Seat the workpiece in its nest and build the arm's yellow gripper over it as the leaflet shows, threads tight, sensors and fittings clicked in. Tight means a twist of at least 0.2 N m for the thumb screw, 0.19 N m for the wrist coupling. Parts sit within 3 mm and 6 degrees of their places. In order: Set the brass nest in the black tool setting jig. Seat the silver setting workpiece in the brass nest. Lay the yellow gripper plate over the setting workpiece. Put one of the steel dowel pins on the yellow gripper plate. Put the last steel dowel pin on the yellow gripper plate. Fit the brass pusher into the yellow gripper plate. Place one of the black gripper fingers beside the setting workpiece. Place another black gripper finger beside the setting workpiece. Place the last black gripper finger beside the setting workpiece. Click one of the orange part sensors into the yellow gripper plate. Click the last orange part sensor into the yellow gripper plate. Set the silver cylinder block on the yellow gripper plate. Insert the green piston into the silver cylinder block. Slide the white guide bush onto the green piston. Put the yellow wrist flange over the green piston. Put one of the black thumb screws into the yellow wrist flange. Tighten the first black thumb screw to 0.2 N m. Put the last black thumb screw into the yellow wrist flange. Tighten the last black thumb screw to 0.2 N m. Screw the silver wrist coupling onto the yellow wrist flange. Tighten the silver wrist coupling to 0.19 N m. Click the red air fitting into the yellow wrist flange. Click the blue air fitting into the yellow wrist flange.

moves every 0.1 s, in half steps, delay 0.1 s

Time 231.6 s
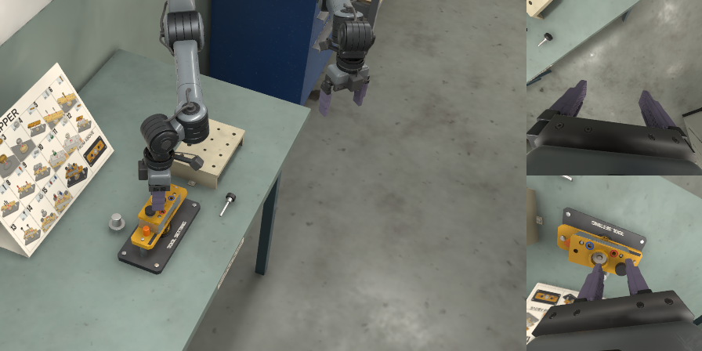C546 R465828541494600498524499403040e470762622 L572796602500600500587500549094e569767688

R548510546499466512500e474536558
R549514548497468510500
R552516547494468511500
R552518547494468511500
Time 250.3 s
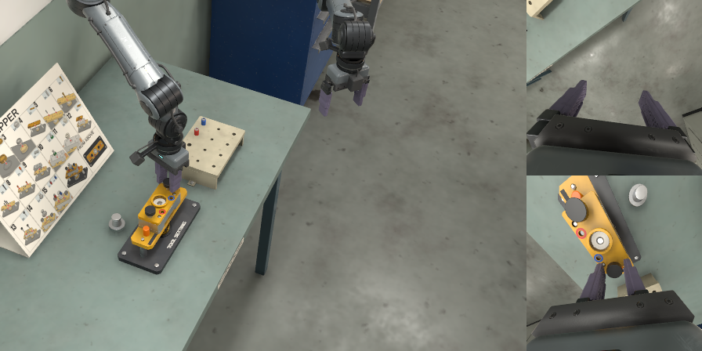C546 R467833558500600500416500554034e420723597 L572796602500600500587500549094e569767689

R500500500500396500500
R500500500500396500500e506482489
R500500500500396500500
R498500499500396500500
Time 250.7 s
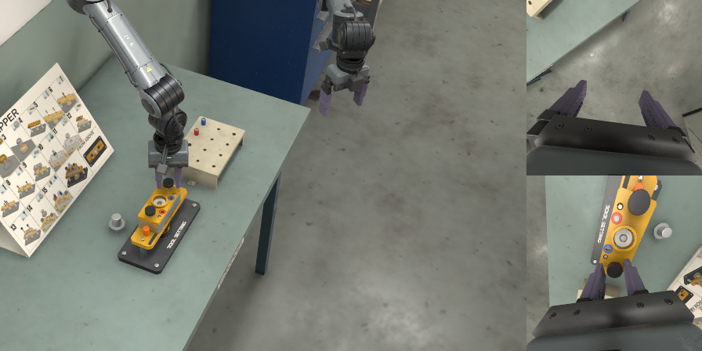C546 R467833557500600500406500467034e421719594 L572796602500600500587500549094e569767689

R502500501500396500500
R502500501500396500500
R500500500500396500500
R500500500500398500500
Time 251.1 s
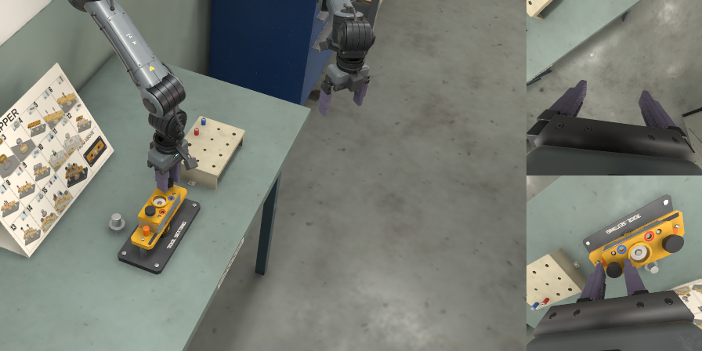C546 R467833558500600500459500409034e422716593 L572796602500600500587500549094e569767688

R500500500500432500500
R500500500500474500500
hold
R500500500500500500466
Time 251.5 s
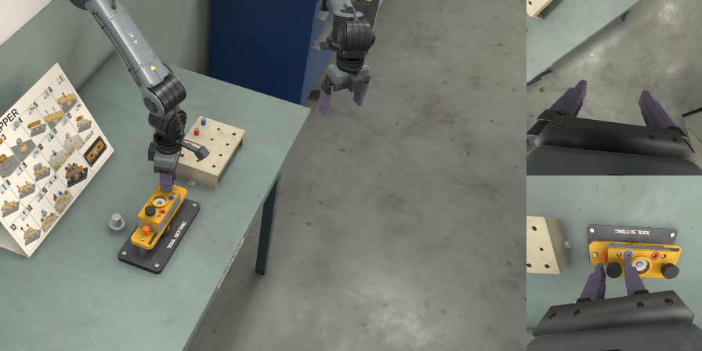C546 R467833558500600500489500401034e423715592 L572796602500600500587500549094e569767688

hold
hold
hold
hold
hold
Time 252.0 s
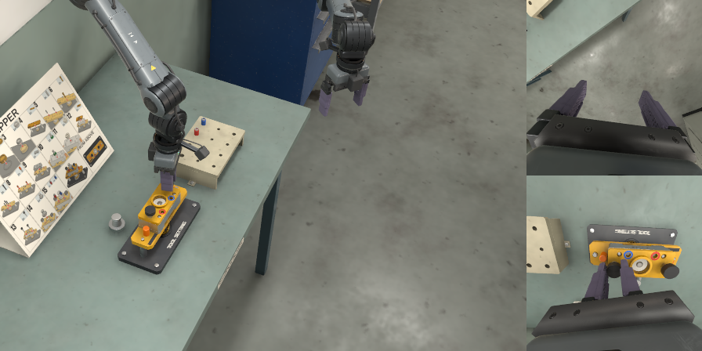C546 R467833558500600500489500401024e423715592 L572796602500600500587500549094e569767688

R498500499500504500500
R498500499500538500500e500500500
R498500499500580500500
R498500499500600500500
R500500500500604500500
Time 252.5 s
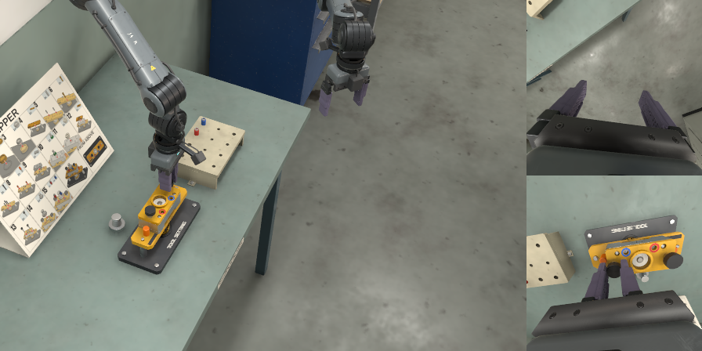C546 R467833558500600500451500413024e422717593 L572796602500600500587500549094e569767688

R500500500500604500500
R500500500500604500500
R500500500500604500500
R500500500500604500500
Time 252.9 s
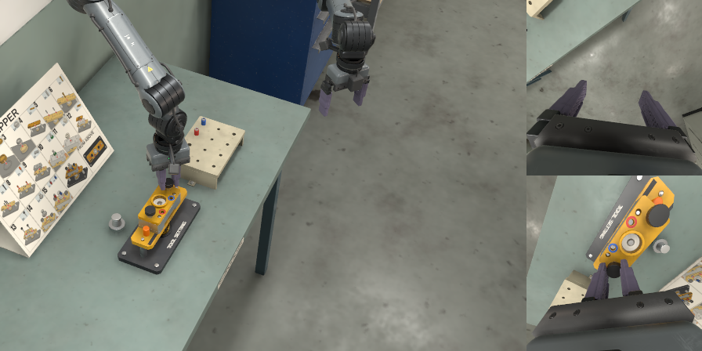C546 R467833558500600500403500476024e421720595 L572796602500600500587500549094e569767688

R500500500500604500500e496508505
R500500500500604500500
R500500500500606500500
R500500500500606500500
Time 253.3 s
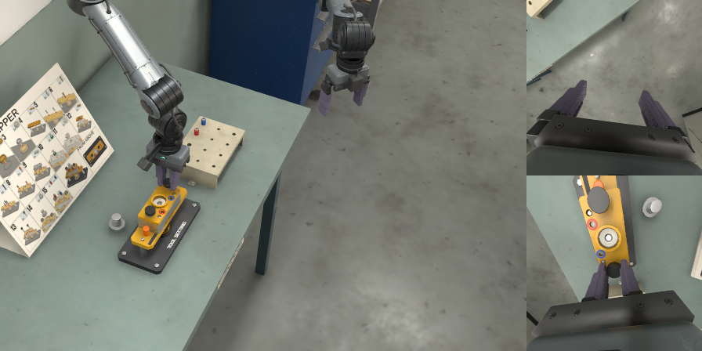C546 R467833558500600500415500553024e420723597 L572796602500600500587500549094e569767688

R500500500500604500500
R500500500500604500500
R503500500500604500500
R501500498500604500500
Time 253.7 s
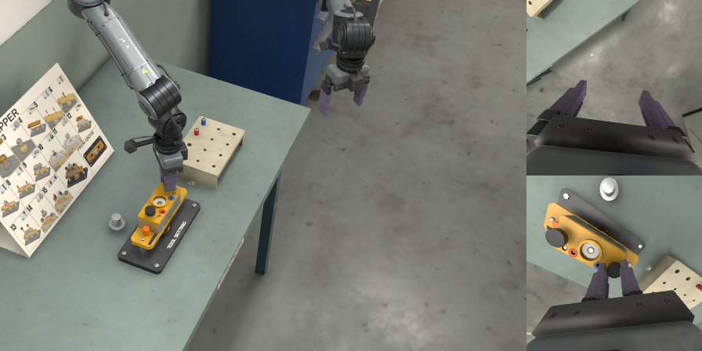C546 R467833558500600500480500598024e419726599 L572796602500600500587500549094e569767688

R501500498500604500500e498508506
R501500498500604500500
R501500498500606500500
R501500498498602499500
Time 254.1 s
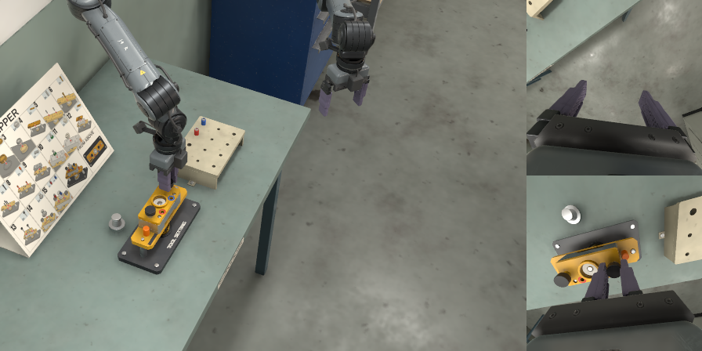C546 R467833558500600500557500582024e419729600 L572796602500600500587500549094e569767688

R501500498498568499500
R501500498500526500500
hold
hold
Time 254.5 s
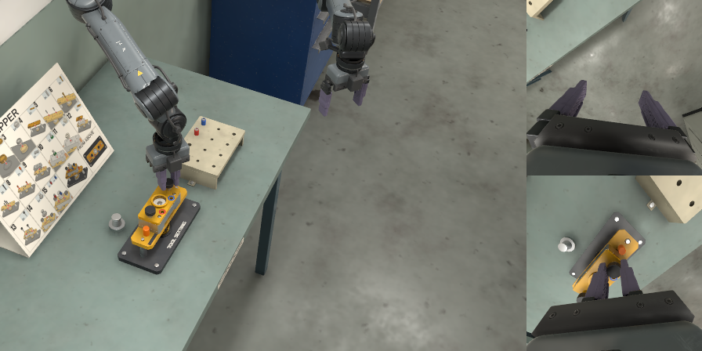C546 R467833558500600500585500552024e419730601 L572796602500600500587500549094e569767688

R501500498500500500515
R501500498500500500510
hold
hold
hold
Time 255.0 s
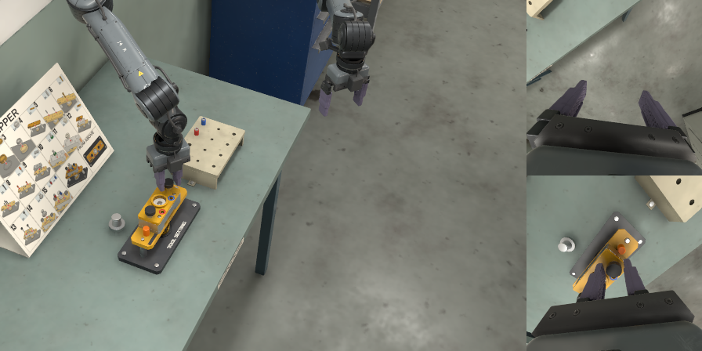C546 R467833557500600500585500552034e419730601 L572796602500600500587500549094e569767688

hold
R500500500500496500500
R500500500500462500500
R498500499500420500500
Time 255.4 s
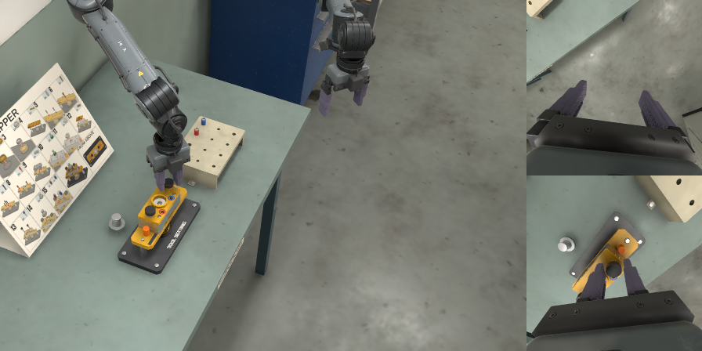C546 R467833558500600500582500557034e419730601 L572796602500600500587500549094e569767688

R498500499500400500500
R499500502500396500500
R502500501500396500500e503482490
R500500500501396498500
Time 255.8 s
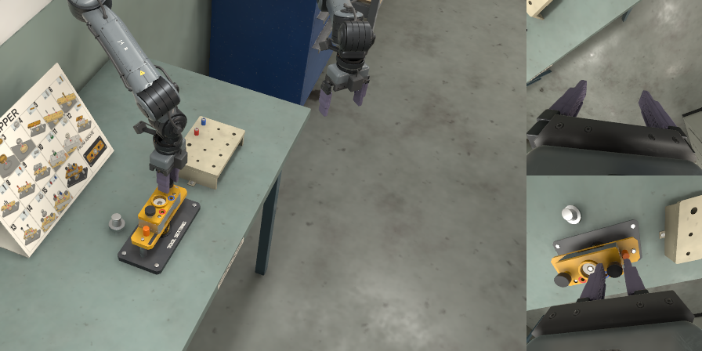C546 R467833558499600500521500598034e419727599 L572796602500600500587500549094e569767688

R500498500501396498500
R500500500500396500500
R500500500500396500500
R500500500500396500500
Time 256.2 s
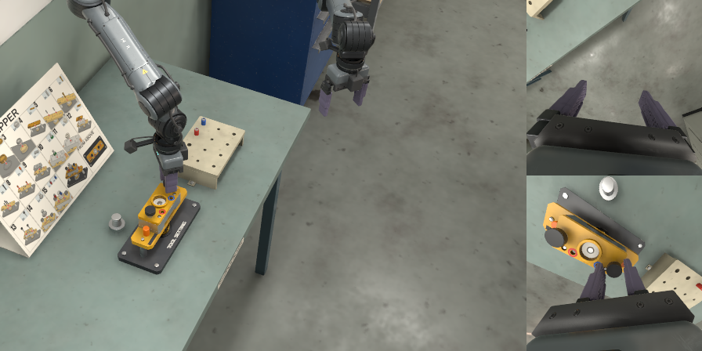C546 R467833558500600500444499583034e420724597 L572796602500600500587500549094e569767689

R500500500498396499500
R500500500498396499500e503480490
R500500500500394500500
R500500500500394500500
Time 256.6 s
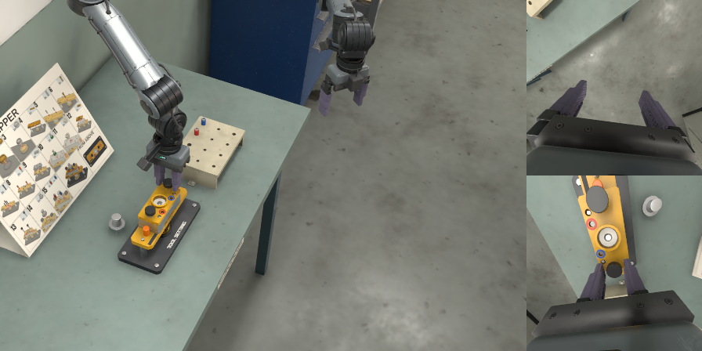C546 R467833558500600500401500516034e421720595 L572796602500600500587500549094e569767689

R500500500500396500500
R498498499500396500500
R500500500500396500500
R500500500500396500500
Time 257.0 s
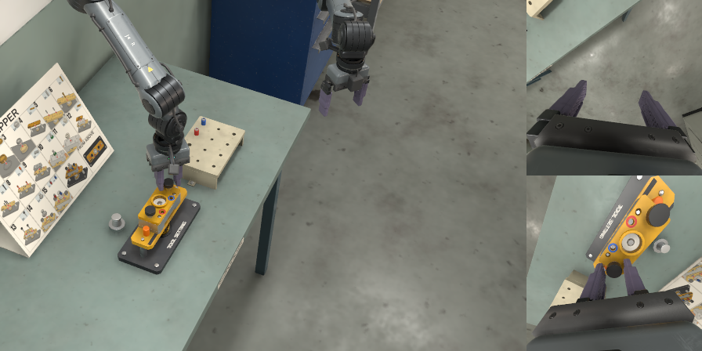C546 R467833557500600500420500440034e422718594 L572796602500600500587500549094e569767689

R500500500500396500500
R500500500500400500500
R500500500500432500500
R500500500500474500500
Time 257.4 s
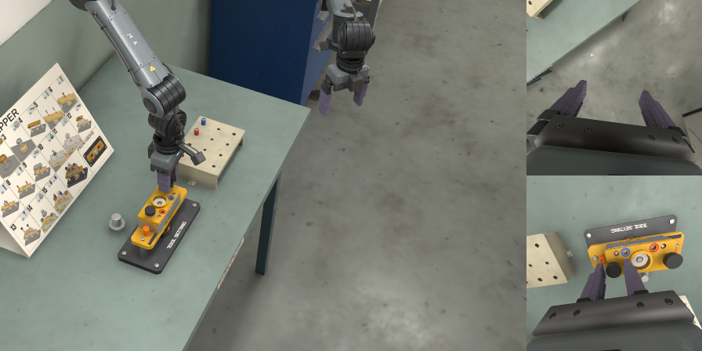C546 R467833558500600500483500401034e423715592 L572796602500600500587500549094e569767689

hold
R502500501500500500466
hold
hold
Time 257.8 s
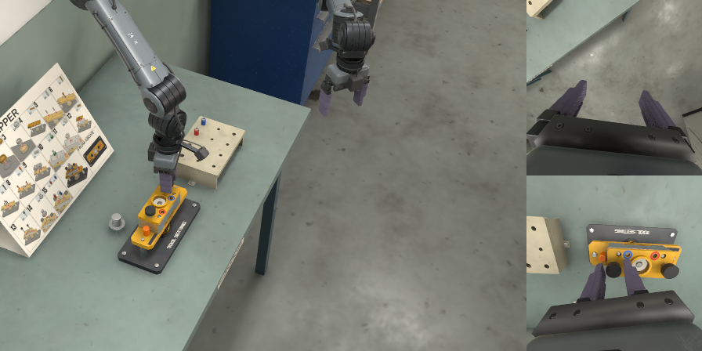C546 R467833558500600500489499401034e423715592 L572796602500600500587500549094e569767689

hold
R498500499
hold
R498500499500504500500
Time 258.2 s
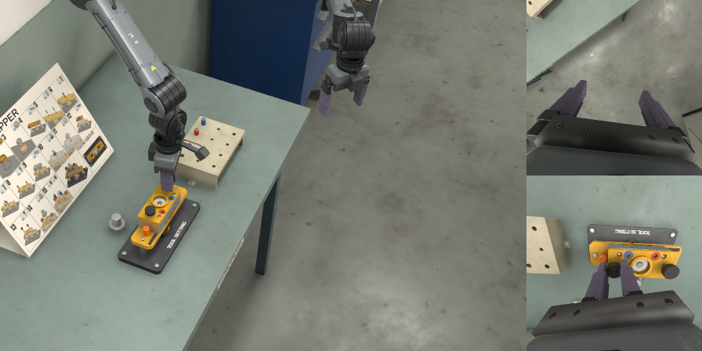C546 R467833558500600500489500401024e423715592 L572796602500600500587500549094e569767689

R498500499500536500500
R498500499500578500500e498506503
R498500499500600500500
R500500500500604500500
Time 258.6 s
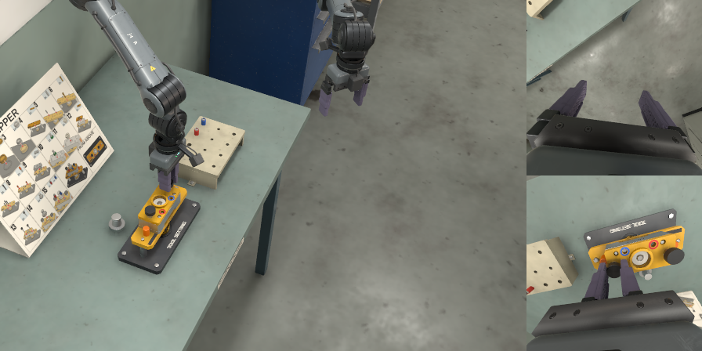C546 R467833558500600500442500418024e422717593 L572796602500600500587500549094e569767689

R500500500500604500500
R500500500500606500500
R500500500500606500500
R500500500500604500500
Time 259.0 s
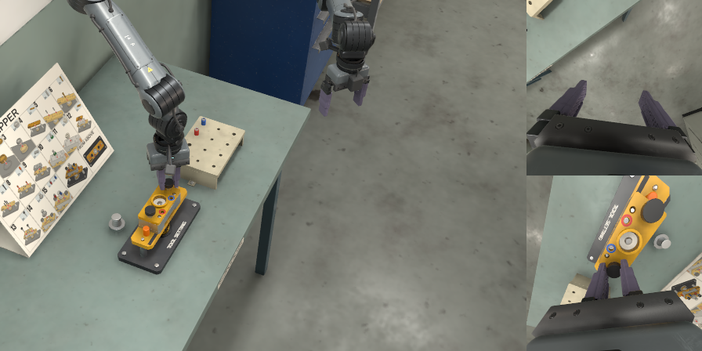C546 R467833558500600500403500476024e421719594 L572796602500600500587500549094e569767689

R500500500500604500500
R500500500500604500500e496508505
R500500500500604500500
R500500500500604500500
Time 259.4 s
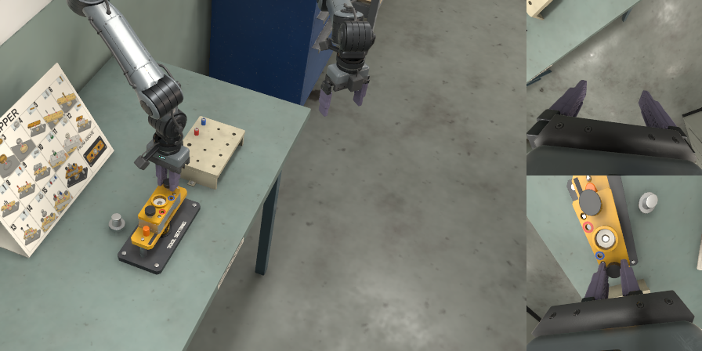C546 R467833558500600500421500562024e420723596 L572796602500600500587500549094e569767688

R502500501500604500500
R502500501500606500500
R503500500500606500500
R501500498500604500500
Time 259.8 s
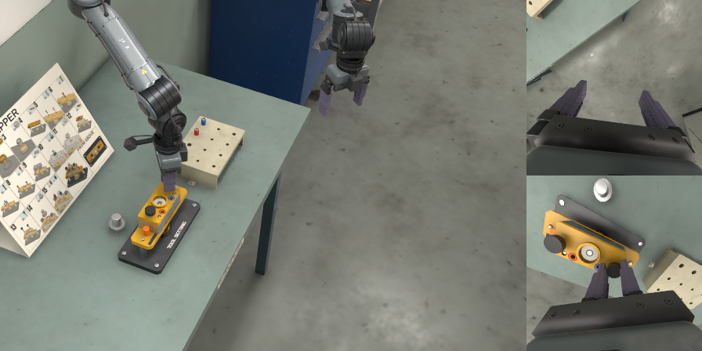C546 R467833558500600500491500600024e419726599 L572796602500600500587500549094e569767688

R501500498500604500500
R501500498500604500500e500512507
R501500498500604500500
R501500498500602500500
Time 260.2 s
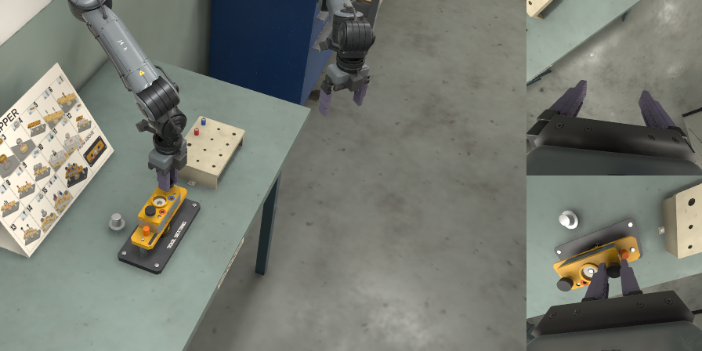C546 R467833558500600500557500582024e419729600 L572796602500600500587500549094e569767688

R501500498498568499500
R501500498498526499500
hold
R501500498500500500500
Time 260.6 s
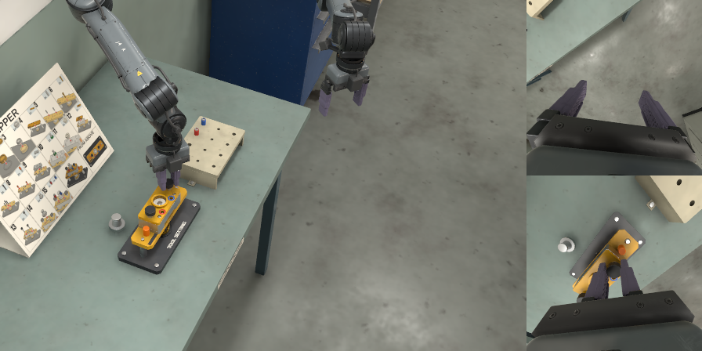C546 R467833558500600500585500552024e418731602 L572796602500600500587500549094e569767688

hold
R501500498500500500514
R501500498500500500510
hold
hold
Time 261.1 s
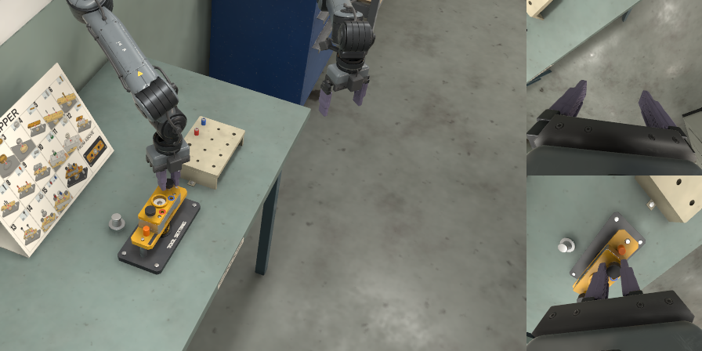C546 R467833558500600500585500552027e419731602 L572796602500600500587500549094e569767688

R500500500500496500500
R499500502500462500500
R500500500500420500500
R498500499500400500500e501480488
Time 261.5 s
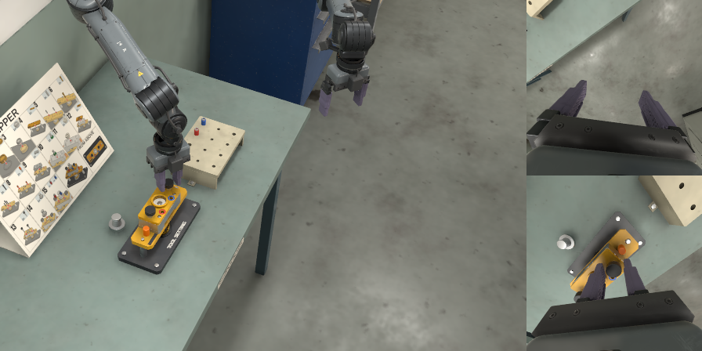C546 R467833558500600500573500569034e419730601 L572796602500600500587500549094e569767688

R500500500500396500500
R500500500500396500500
R499502502500396500500
R500500500500396500500
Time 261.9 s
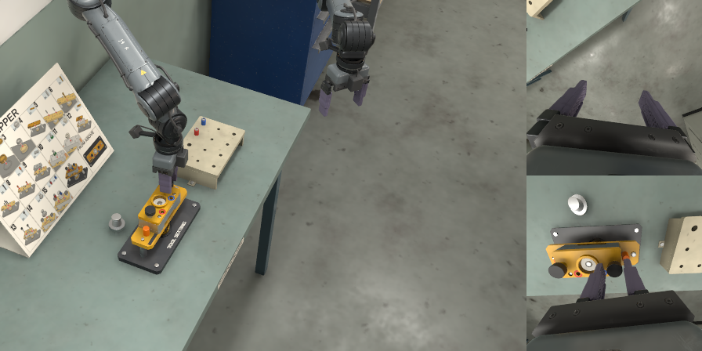C546 R467833558500600500501500600034e419726599 L572796602500600500587500549094e569767689

R500500500500394500500
R500500500500394500500
R498500499500396500500
R500500500500396500500e504482488
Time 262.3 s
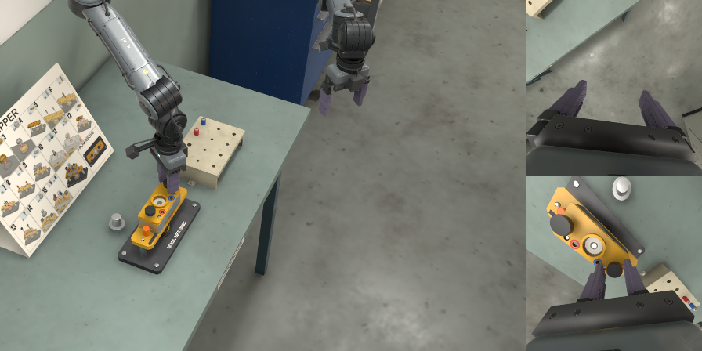C546 R467833558500600500428500569034e420723597 L572796602500600500587500549094e569767689

R499500502500396500500
R500498500500396500500
R500500500500396500500
R500500500500396500500
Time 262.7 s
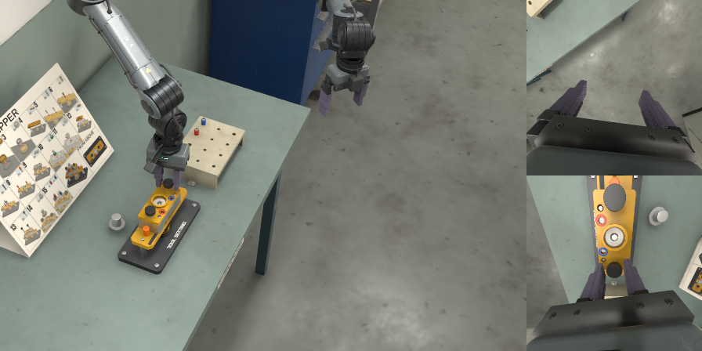C546 R467833558500600500400500496034e421720595 L572796602500600500587500549094e569767688

R500500500500396500500
R500500500500396500500
R500500500500396500500
R500500500500396500500e507480490
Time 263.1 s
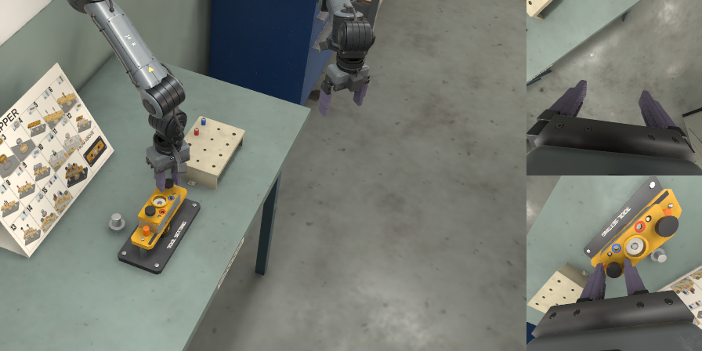C546 R467833558500600500434499425034e422717593 L572796602500600500587500549094e569767688

R500500500501398498500
R501498498501432498500
R500500500500474500500
hold
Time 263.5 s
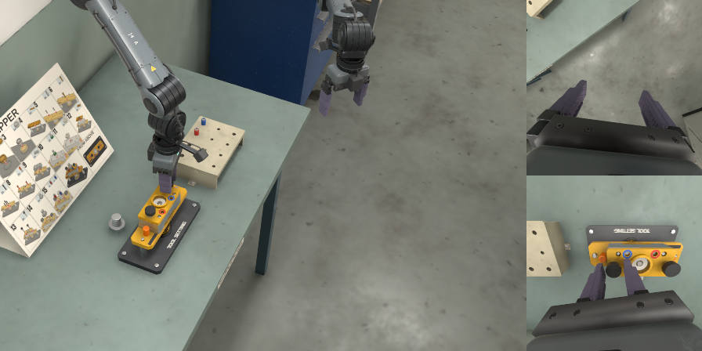C546 R467833557500600500489500401034e423715592 L572796602500600500587500549094e569767688

R500500500500500500466
hold
hold
hold
hold
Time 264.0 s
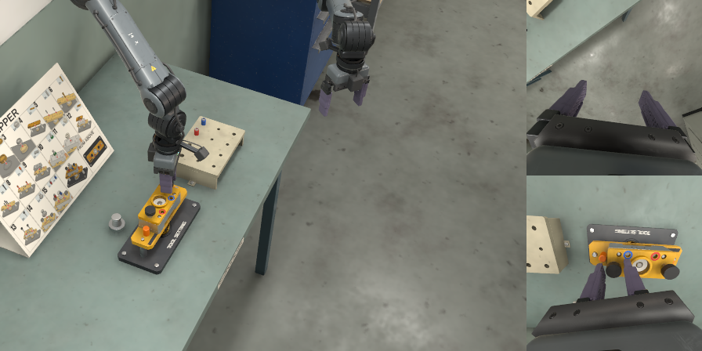C546 R467833557500600500489500401030e423715592 L572796602500600500587500549094e569767688

hold
R500500500500504500500
R500500500500538500500
R500500500500580500500
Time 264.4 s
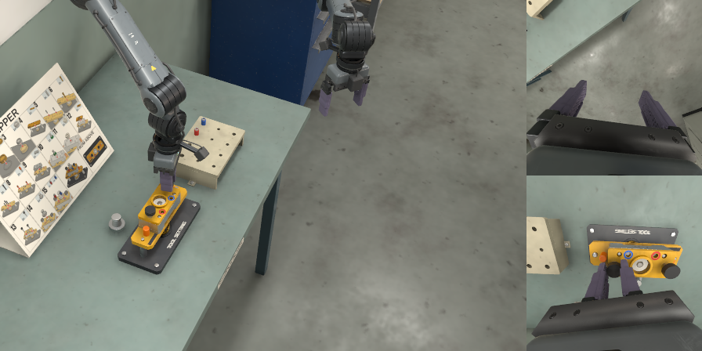C546 R467833558500600500484500401024e423715592 L572796602500600500587500549094e569767688

R500500500500600500500
R500500500500604500500
R500500500500604500500
R500500500500604500500
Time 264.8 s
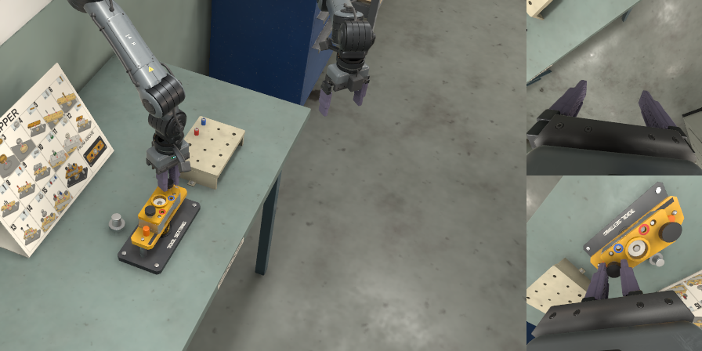C546 R467833558500600500415500448024e421719594 L572796602500600500587500549094e569767688

R500500500500604500500
R500500500500604500500e500510503
R500500500500604500500
R500500500500604500500
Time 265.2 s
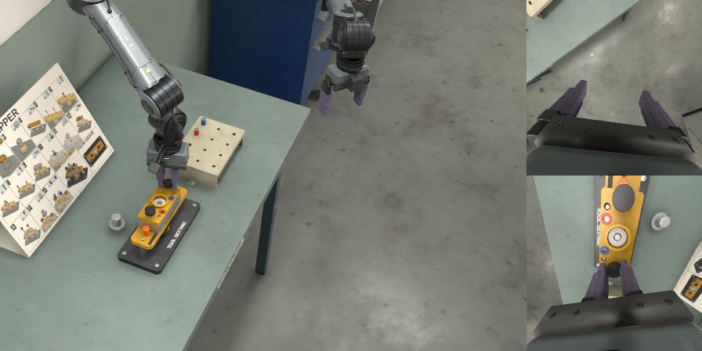C546 R467833558500600500403500525024e420721596 L572796602500600500587500549094e569767688

R500500500500606500500
R500500500500606500500
R500500500500604500500
R500500500500604500500
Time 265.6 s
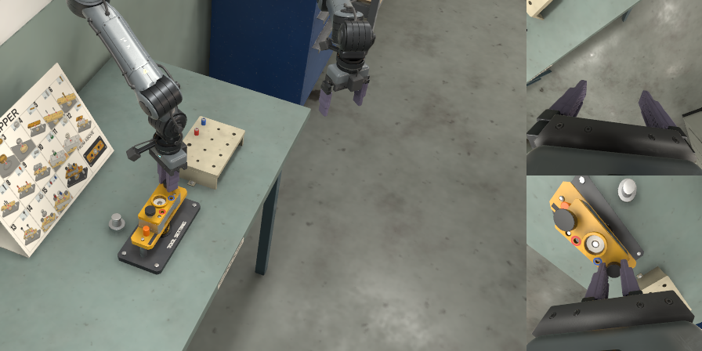C546 R467833558500600500452500588024e419725598 L572796602500600500587500549094e569767688

R501500498500604500500
R501500498500604500500
R500500500500604500500e499508504
R500500500500604500500
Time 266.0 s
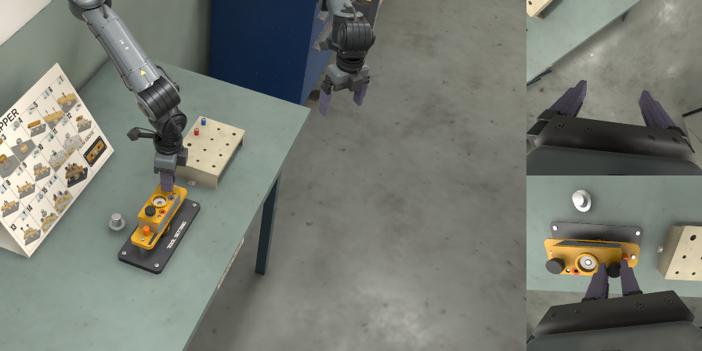C546 R467833558500600500530500595024e419728600 L572796602500600500587500549094e569767688

R501500498500604500500
R501500498500602500500
R500500500500570500500
hold
